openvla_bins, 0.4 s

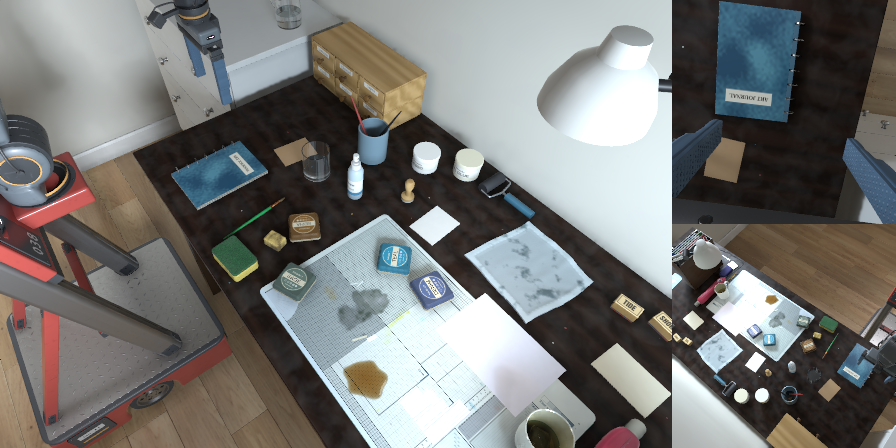R -299 -338 1094, 1 61 79, -59 -63 50, 128. Camera 876, -1 -61 -79

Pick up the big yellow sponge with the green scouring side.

129 134 126 126 121 124 255
